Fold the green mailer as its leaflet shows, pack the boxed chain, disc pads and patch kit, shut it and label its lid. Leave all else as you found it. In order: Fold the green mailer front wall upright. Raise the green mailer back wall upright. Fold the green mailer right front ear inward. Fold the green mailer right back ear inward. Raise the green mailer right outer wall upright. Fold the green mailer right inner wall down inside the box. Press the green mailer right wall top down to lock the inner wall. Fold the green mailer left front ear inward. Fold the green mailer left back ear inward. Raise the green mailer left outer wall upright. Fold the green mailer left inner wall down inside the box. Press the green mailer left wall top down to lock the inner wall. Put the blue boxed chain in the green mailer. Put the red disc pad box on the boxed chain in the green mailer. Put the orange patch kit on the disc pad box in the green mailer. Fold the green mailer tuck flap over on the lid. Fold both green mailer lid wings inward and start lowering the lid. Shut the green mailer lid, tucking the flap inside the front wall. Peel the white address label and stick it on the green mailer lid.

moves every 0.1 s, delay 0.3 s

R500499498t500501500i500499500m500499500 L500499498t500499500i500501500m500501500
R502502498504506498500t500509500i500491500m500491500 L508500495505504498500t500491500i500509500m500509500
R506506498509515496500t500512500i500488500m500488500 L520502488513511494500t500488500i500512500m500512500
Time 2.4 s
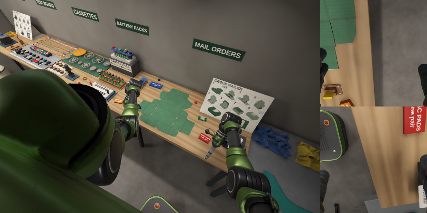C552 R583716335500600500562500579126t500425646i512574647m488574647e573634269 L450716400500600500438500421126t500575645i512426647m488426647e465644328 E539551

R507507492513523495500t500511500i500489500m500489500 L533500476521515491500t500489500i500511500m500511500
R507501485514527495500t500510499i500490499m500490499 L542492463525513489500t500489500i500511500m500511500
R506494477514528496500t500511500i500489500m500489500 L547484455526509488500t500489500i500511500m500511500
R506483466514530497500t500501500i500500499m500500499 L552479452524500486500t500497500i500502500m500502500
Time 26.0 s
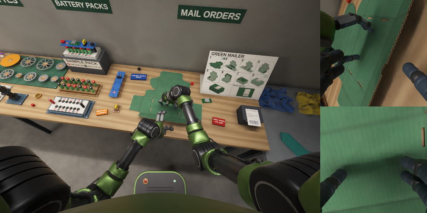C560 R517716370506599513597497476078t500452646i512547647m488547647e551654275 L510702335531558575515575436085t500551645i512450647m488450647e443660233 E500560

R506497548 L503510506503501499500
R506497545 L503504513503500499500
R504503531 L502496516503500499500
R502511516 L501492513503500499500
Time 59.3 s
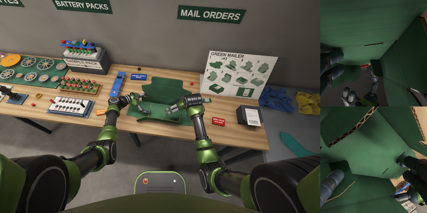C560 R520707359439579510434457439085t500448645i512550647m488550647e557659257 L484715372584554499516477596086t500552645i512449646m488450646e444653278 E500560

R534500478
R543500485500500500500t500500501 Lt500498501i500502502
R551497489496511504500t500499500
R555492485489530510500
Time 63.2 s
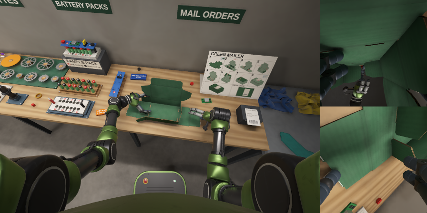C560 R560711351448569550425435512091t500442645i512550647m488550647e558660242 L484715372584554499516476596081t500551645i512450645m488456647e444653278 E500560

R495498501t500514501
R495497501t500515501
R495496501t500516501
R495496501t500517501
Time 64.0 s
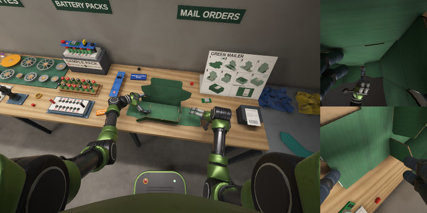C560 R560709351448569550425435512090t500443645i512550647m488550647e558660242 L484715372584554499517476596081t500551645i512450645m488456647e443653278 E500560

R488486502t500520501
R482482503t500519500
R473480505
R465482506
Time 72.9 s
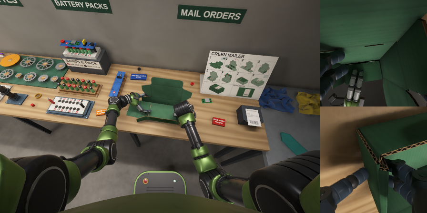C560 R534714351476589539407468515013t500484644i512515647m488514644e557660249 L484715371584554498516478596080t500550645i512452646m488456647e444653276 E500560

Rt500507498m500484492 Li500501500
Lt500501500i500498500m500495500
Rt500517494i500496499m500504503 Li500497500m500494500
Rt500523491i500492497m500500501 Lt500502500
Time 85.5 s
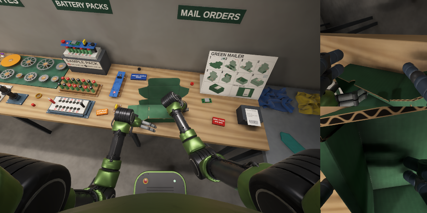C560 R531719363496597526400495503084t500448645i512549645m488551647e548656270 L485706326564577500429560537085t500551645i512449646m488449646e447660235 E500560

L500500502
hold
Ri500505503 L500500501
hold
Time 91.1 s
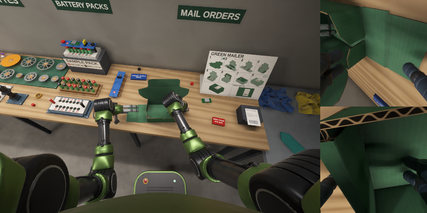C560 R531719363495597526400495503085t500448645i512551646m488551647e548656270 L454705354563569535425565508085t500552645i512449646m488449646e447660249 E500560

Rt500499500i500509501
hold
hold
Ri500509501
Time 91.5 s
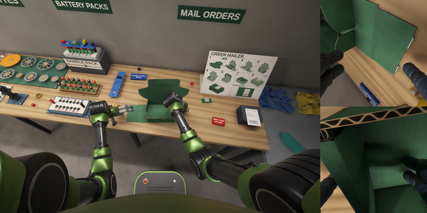C560 R531719363495597526400494503084t500449646i512550647m488551647e548656270 L448707354560568542426567498085t500552645i512449646m488449646e447660247 E500560

L499501501
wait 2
L500501501
hold
Ri500510501
hold
L500505500
Ri500510500 L500513500500500499500
L502517499
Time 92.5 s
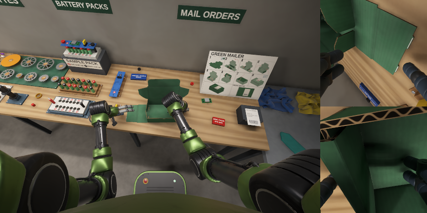C560 R531719363495597526400494503085t500448646i512550647m488551647e548656270 L448707354560568542425567498085t500552645i512449646m488449646e447660247 E500560

L504516500
L508510500
L512505500
L516504500
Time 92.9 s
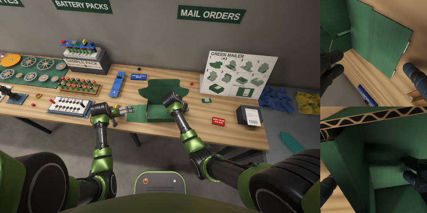C560 R531719363495597526400495503085t500449646i512551646m488551647e548656270 L449711354561568542426567498085t500552645i512449646m488449646e447660247 E500560

L518504500t500503500
Ri500510501 L515503500t500504500
L510502500
L506502500
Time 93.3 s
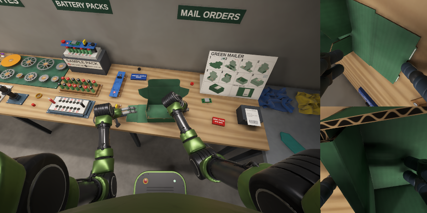C560 R531719363496596526400495503085t500448646i512551646m488551647e548656270 L453712354560568542425566499083t500549645i512449646m488449646e448660247 E500560

L504501500t500499501
L504501500t500498501
L504500500t500496501
L503500500t500495501
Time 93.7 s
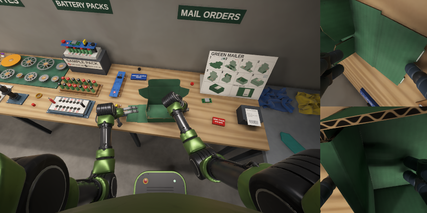C560 R531719363495596526400495503085t500448646i512550646m488551647e549656270 L455711354559569542424565499089t500555645i512449646m488449646e448660246 E500560

L503499500t500493501
Ri500511501 L503498500t500492501
L503496500t500491501
L503496500t500489502
Rt500501500 L503496500t500488502
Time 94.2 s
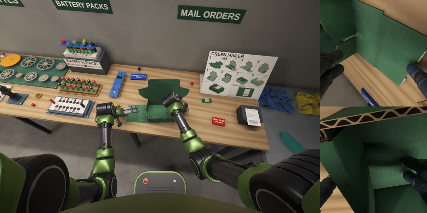C560 R531719363495597526400495503085t500448645i512550646m488551647e549656270 L455710354560568542425566499091t500557645i512449646m488449646e448660246 E500560

L504494500t500487501
L506490500t500487501
L507488500t500486501
Ri500512502 L508488500t500485501
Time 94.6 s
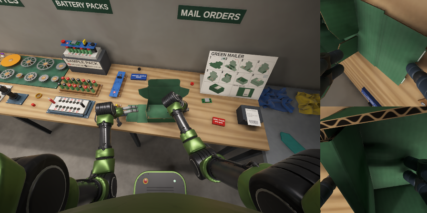C560 R531719363495597526400495503085t500448645i512550646m488551647e549656270 L455709354560568542425566498090t500557646i512449646m488449646e448660246 E500560

L510487500
L514483500t500485500
L522480500
Rt500499500i500513500 L532479500t500487500
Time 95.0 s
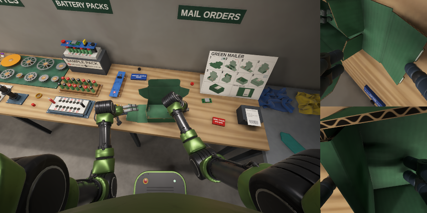C560 R531719363495597526400494503084t500449645i512550647m488551647e549656270 L456704354559569542425566498088t500554646i512449646m488449646e448660246 E500560

L532484500
Ri500514500 Lt500495500
Ri500513500 L498500501500500497500t500499500
Ri500512500 L475507501500500495500t500502500
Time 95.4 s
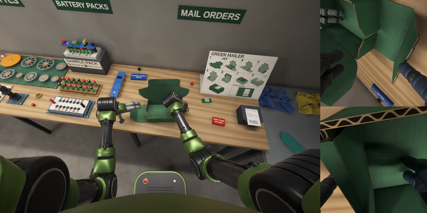C560 R531719363495596526400494503084t500449645i512550647m488551647e549656270 L463697354559569542425566498077t500544645i512449646m488449646e448660246 E500560

L461514499500500493500t500505501
L458520498500500492500t500506501
Ri500511500 L465527495500500492500t500506500
Ri500511499 L476533491500500492500t500505499
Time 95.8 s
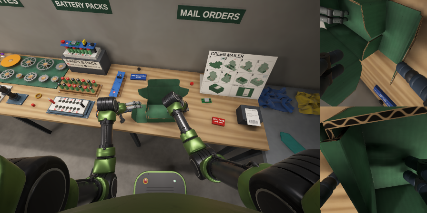C560 R531719363495597526400494503086t500448645i512552647m488551647e548656270 L460697354562566542427569498076t500543645i512449646m488449646e448660246 E500560

L492531489500500493500t500504499
Rt500501500 L512519488500500494500
L524508489500500496500
Ri500510501 L528502490500500496500
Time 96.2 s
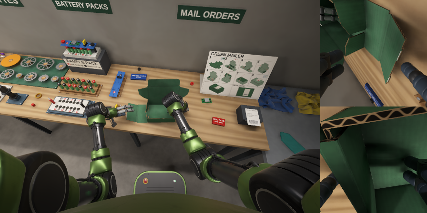C560 R531719363495597526400494503086t500448645i512551646m488551647e548656269 L449706351569560542435576499083t500550646i512449646m488449646e447660246 E500560

L526501500500499497500
L523500520500500497500
L522500537500500498500
L523500546
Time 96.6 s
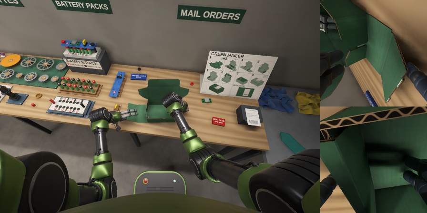C560 R531719363496597526400495503086t500448645i512552646m488551647e548656270 L457710348572555542439580499085t500551645i512449646m488449646e448660242 E500560

L522500542500500499500
L517500531500500498500
Ri500510502 L513492516500500490500
Rt500502501 L512480501500500477500t500498501
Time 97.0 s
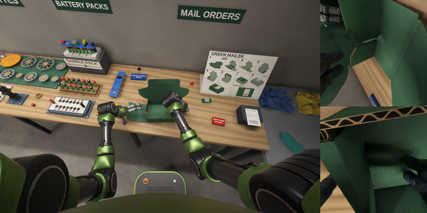C560 R531719363496597526400495503086t500448645i512551646m488551647e548656270 L466710360573554542441581499086t500552645i512449646m488449646e447660250 E500560

L513471487499502464500
L514469476499505456500
Rt500501500i500510501 L513476473500506457500t500495500
L510486478500505466500t500495500
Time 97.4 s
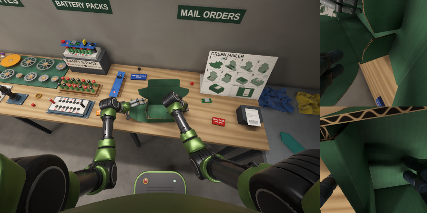C560 R531719362495597526400494503085t500449646i512551647m488551647e548656269 L471705365581540542456590499088t500554645i512449646m488449646e446659257 E500560

L506501484500503477500t500495500
L502518489500501488500
L499524493
L500519496
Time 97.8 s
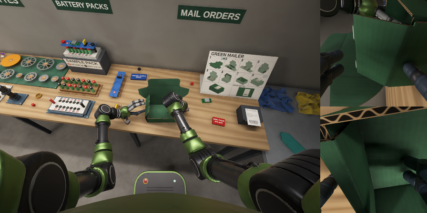C560 R531719363495597526400494503084t500449646i512551647m488551647e549656270 L476697356593498537502600500085t500552645i512449646m488449646e445659255 E500560

Lt500502500
Lt500503500
Rt500500499i500510500 Lt500504500
Lt500505500
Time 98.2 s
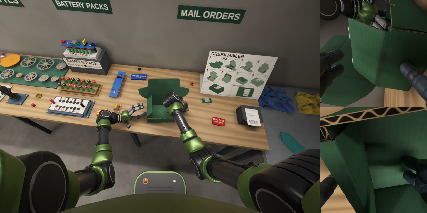C560 R531719363495597526400494503084t500449646i512551647m488551647e549656270 L475703354593492536509600500081t500548645i512449646m488449646e445659256 E500560

Lt500489500i500510500m500510500
Lt500478500
Rt500499501 Lm500508500
Li500503500
Lt500492499
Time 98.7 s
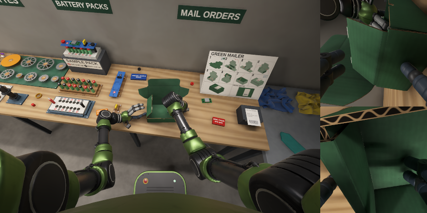C560 R531719363495597526400494503084t500449645i512551646m488551647e548656269 L475703354593492536509600500074t500545646i512454647m488454646e444659256 E500560

Lt500492499
Ri500510501 Lt500491498
Rt500498500 Lt500491498
Lt500491498
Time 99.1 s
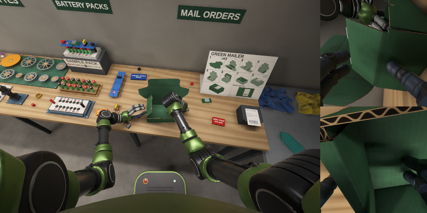C560 R531719363496597526400495503084t500449646i512551646m488551647e548656270 L476703354593492536509600500051t500527645i512459647m488459646e444659256 E500560

L500500500t500492498
hold
hold
hold
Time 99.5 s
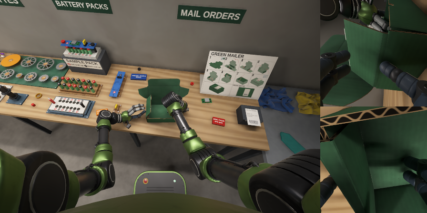C560 R531719363496597526400495503085t500449646i512551646m488551647e548656270 L476703354593492536509600500040t500516643i512459647m488459646e444659256 E500560

L503502501500500510500
L506503501500500521500
L510503501499500536500
Rt500498499 L511503501499500546500
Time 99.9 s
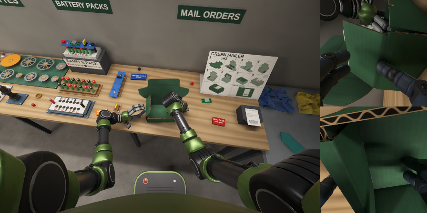C560 R531719363496597526400495503085t500449646i512551646m488551647e548656270 L476703354593492536508600500037t500513642i512459647m488459646e444659256 E500560

L511500502500500553500
Rt500499499i500510502 L509499502500500555500
Rt500501500 L509500501500500555500i500501500
Ri500510502 L508501502500500552500i500502500
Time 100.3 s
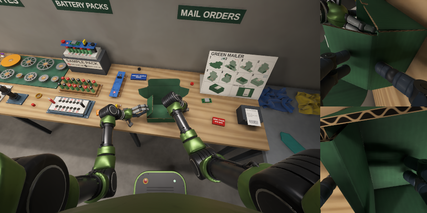C560 R531719363496597526400495503086t500447645i512551646m488551647e548656270 L479705354587534535464593499035t500511641i512458646m488459646e447660250 E500560

L507503502500499542500i500502501
L505507502500499530500i500503501
L503516501500500517500
L501523500i500503500
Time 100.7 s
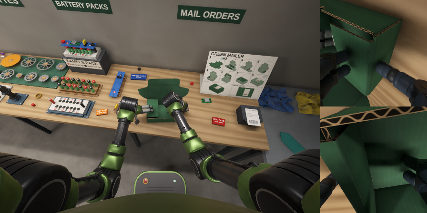C560 R531719363495596526400494503086t500448645i512551647m488551647e548656270 L480706354548581535414552498036t500512642i512458646m488459646e450660251 E500560

Ri500510500 L500521500
hold
Ri500510500 Li500501499
Li500500499
